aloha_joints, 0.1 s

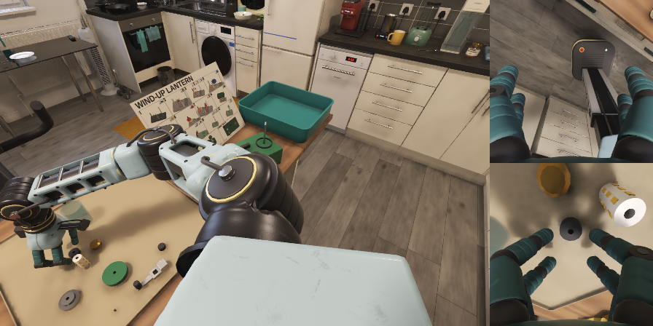R joints 62 46 -74 73 -108 71 97, 572 -296 34, 15 5 -99, -33 94 0, 38, tips 19 -27 132, 19 27 131, -19 27 131, -19 -27 131. L joints 125 68 -94 129 -61 104 -26, 329 227 344, 0 0 -100, 0 -100 0, 112, tips 19 66 131, 19 -66 131, -19 -66 131, -19 66 131. Torso joints 799. Base. Head -83 44. Camera 63 -82 624, 9 -71 -69, -99 -12 0
[2.185, 1.189, -1.635, 2.256, -1.066, 1.809, -0.449, 1.00, 0.019, 0.066, 0.131, 0.019, -0.066, 0.131, -0.019, -0.066, 0.131, -0.019, 0.066, 0.131, 1.078, 0.803, -1.294, 1.282, -1.892, 1.237, 1.697, 0.34, 0.019, -0.027, 0.132, 0.019, 0.027, 0.131, -0.019, 0.027, 0.131, -0.019, -0.027, 0.131, 0.799, 0.000, 0.000, 0.000, -1.450, 0.767]

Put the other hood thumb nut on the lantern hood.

[2.185, 1.189, -1.635, 2.256, -1.066, 1.809, -0.449, 1.00, 0.019, 0.066, 0.131, 0.019, -0.066, 0.131, -0.019, -0.066, 0.131, -0.019, 0.066, 0.131, 1.063, 0.794, -1.299, 1.264, -1.893, 1.216, 1.667, 0.34, 0.019, -0.027, 0.132, 0.019, 0.027, 0.131, -0.019, 0.027, 0.131, -0.019, -0.028, 0.131, 0.799, 0.000, 0.000, 0.000, -1.448, 0.766]
